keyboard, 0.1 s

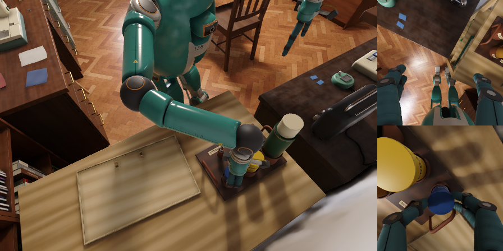R 130 642 215, 1 100 -1, -20 -1 -98, 43, tips 0 -30 145, 12 30 146, -12 32 146. L 375 451 647, 0 100 0, -61 -1 -79, 126, tips 0 75 145, 12 -74 147, -12 -74 147. Base. Camera 742, -3 84 53, 100 3 0

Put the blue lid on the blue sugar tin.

R> f2 x15
